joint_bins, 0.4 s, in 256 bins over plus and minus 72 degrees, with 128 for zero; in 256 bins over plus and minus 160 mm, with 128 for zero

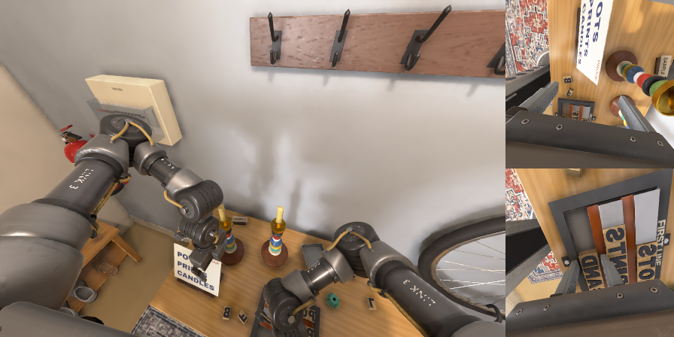R joints 59 -4 -128 111 -71 -41 129, 222 -85 42, 0 -2 -100, 99 -17 0, 41. L joints 92 24 -120 136 -66 -20 93, 353 165 231, 0 0 -100, 97 -25 0, 110. Torso joints 939. Base. Camera 154 -17 827, 74 16 -66, 19 -98 -2

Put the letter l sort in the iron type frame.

138 151 129 143 134 126 109 120 128 127 128 128 128 128 129 254 128 128 128 128
